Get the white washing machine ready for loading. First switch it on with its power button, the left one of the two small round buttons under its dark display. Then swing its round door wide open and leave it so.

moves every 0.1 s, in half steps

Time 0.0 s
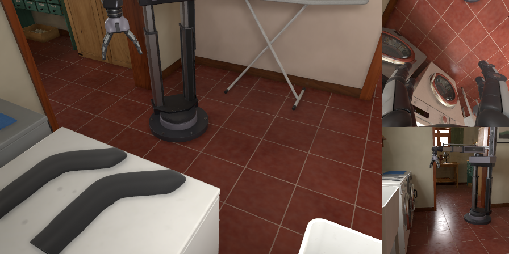C536 R424622552500600500597500526126t518426647i518574647m482574647r482426647e430561576

hold
R499500490498504500500
R499500474492508501500
R499500456488512503500
R501498440483518504500
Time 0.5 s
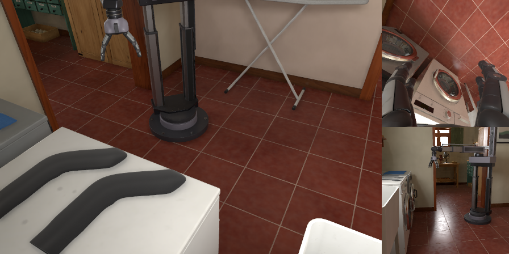C536 R424622545499600494598502519126t518426647i518574647m482574647r482426647e430561574

R501496426479522504500
R500494415475524503500
R501490409473526503500
R501488407473528503500
R500486401474528501500
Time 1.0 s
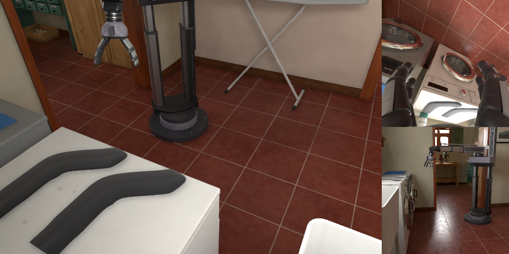C536 R425620521492596473600506494126t518426647i518574647m482574647r482426647e433561564

R498486399476528499500
R500486399478528497500
R501486395478528497500
R499488395482528496500
R499490395485528494500
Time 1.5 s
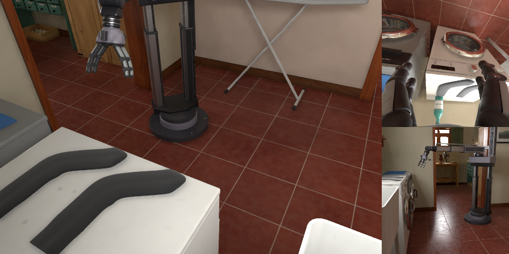C536 R425616493487590459595500468126t518426647i518574647m482574647r482426647e436561546

R500492401489526493500
R500494413491524493500
R500496430495520493500
R500498450497514496500
R499498472
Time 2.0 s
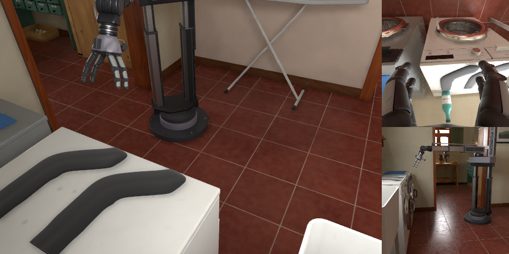C536 R425615474484589457587492452126t518426647i518574647m482574647r482426647e438561526

R499498490498502498500
hold
R500500500500500500500
R500500500
R500502500
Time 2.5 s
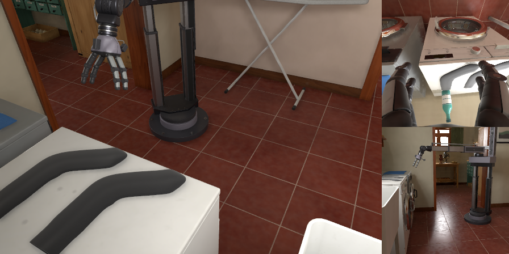C536 R425615474484589457587492452126t518426647i518574647m482574647r482426647e438561525

R498508500e500508500
R500518500e500518500
R500528500e500528500
R500538500e500538500
R500546500e498542498
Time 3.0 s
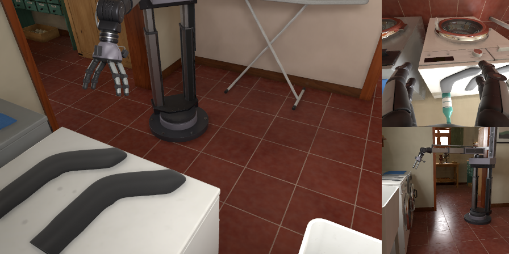C536 R425622474484589457587492452126t518426647i518574647m482574647r482426647e438566525

R500554500e498546496
R500560500e497546492
R500558500e497546494
R500556500e500546498
R500554500e500544498
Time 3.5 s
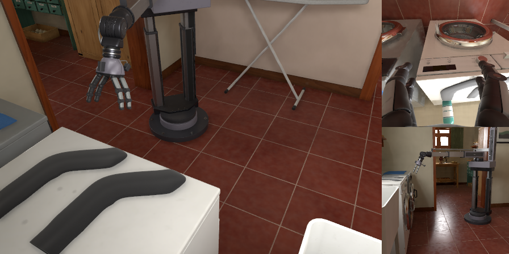C536 R425635474485589458587492452126t518426647i518574647m482574647r482426647e438579524

R500554500e500544498
R500554500e500544500
R500554500e500546500
R500554500e500546500
R500558500e498546498
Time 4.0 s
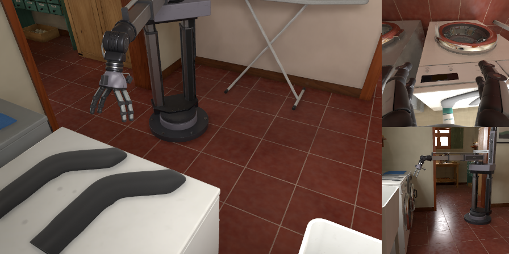C536 R425647474485589458587492452126t518426647i518574647m482574647r482426647e438591524

R500558500e498546498
R500556500e500546498
R500554500e500544500
R500554500e500544500
R500556500e500546498
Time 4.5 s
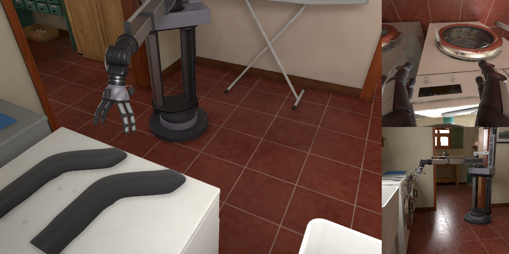C536 R425660474485590458587492452126t518426647i518574647m482574647r482426647e438604524

R500554500e500546500
R500554500e500546500
R500554500e500544500
R500554500e500544498
R500554500e500546500
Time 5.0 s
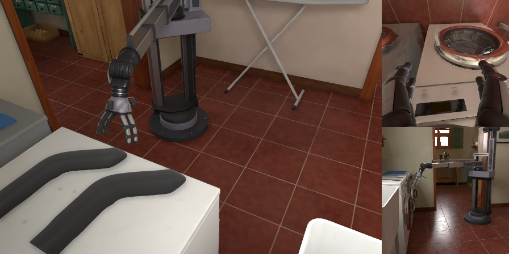C536 R425672474485589458587492452126t518426647i518574647m482574647r482426647e438616524

R500554500e500546500
R500548500e502544502
R500540500e503544506
R500530500e502532504
R500516500e500516502
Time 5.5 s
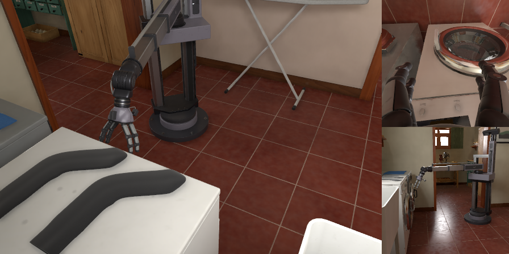C536 R425682474484589457587492452126t518426647i518574647m482574647r482426647e438627525

hold
hold
hold
Rt500508503i500496502m500496502r500504502
Rt500537510i500481507m500481507r500519507
Rt500569507i500458510m500458510r500542510
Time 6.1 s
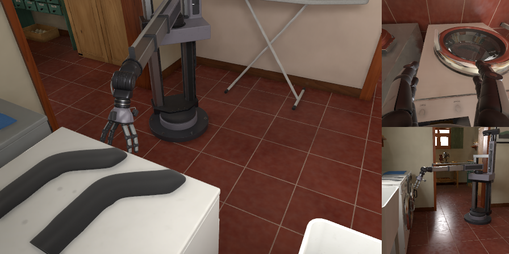C536 R425683474484589457587492452098t518449655i518563651m482563651r482437651e438628525

Rt500589489i500447507m500447507r500553507
Rt500576476i500452502m500452502r500548502
Rt500543479i500471499m500471499r500529499
Rt500520487i500490499m500492499r500508499
Rt499516488i500485498m500499499r500501499
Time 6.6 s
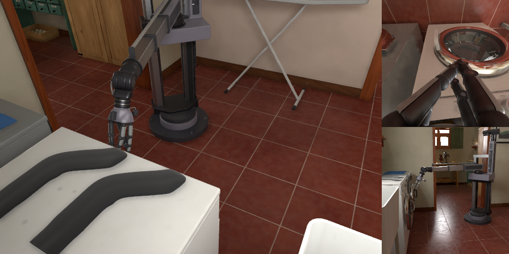C536 R425683474484589457587492452000t518523644i518532658m482512656r482488656e438628525

Rt495505495i500471488m500491491r500509491
Rt489489501i500475473m500494474r500506474
Rt484478503i500481458m500497459r500503459
Rt488481502i500487460m500505462r500495462
Rt496491499i500497475
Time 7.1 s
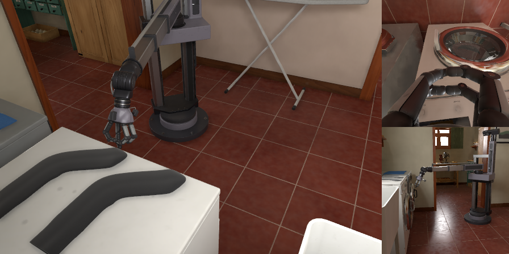C536 R425683474484589457587492452000t502502647i518510616m482508614r482492614e438628525

Rt497495499i500503490m500503493r500497493
Ri500502495m500502497r500498497
hold
R501496492496500503500t500501500i500500498
R501488476491502511500
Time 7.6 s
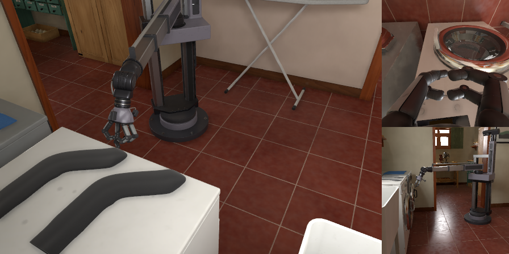C536 R425682472483588455587492452000t500499646i518512609m482511608r482489608e438628525

R501478460484502516500
R499466445477504521500t500501501i500499499
R494458433473504525500t500500501
R489454424473504525500
R483462427477502519500
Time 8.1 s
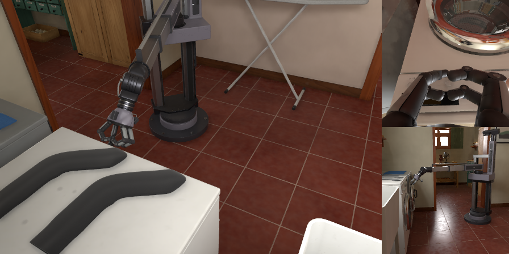C536 R423672456466572439586499450000t500500647i518512608m482511608r482489608e446628519

R481476443487502510500
R481488459493500505500
R485494474
R488498482
R492500487
